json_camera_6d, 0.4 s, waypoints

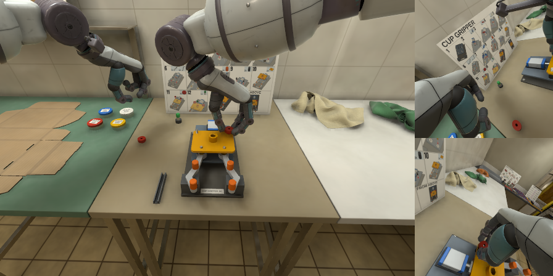R 61 -32 544, 0 80 60, 99 7 -9, 15, tips 22 40 153, 34 74 155, 9 76 155. L -232 -122 610, 0 80 60, -52 51 -69, 8, tips 24 -38 133, 26 -78 136, 8 -54 93. Base. Camera 391, 0 -80 -60
{"right": {"position": [0.061, -0.032, 0.544], "rotation": [0.114, -0.594, 0.797, 0.993, 0.069, -0.091], "gripper": 0.015, "thumb": [0.022, 0.040, 0.153], "index": [0.034, 0.074, 0.155], "middle": [0.009, 0.076, 0.155]}, "left": {"position": [-0.232, -0.122, 0.610], "rotation": [0.855, 0.312, -0.415, -0.519, 0.509, -0.687], "gripper": 0.008, "thumb": [0.024, -0.038, 0.133], "index": [0.026, -0.078, 0.136], "middle": [0.008, -0.054, 0.093]}, "base": [0.000, 0.000, 0.000]}

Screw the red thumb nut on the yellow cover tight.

{"right": {"position": [0.061, -0.032, 0.543], "rotation": [0.114, -0.593, 0.797, 0.993, 0.069, -0.090], "gripper": 0.027, "thumb": [0.022, 0.033, 0.153], "index": [0.034, 0.082, 0.155], "middle": [0.009, 0.083, 0.155]}, "left": {"position": [-0.232, -0.122, 0.611], "rotation": [0.853, 0.312, -0.419, -0.522, 0.510, -0.684], "gripper": 0.007, "thumb": [0.024, -0.037, 0.133], "index": [0.026, -0.078, 0.135], "middle": [0.008, -0.054, 0.093]}, "base": [0.000, 0.000, 0.000]}
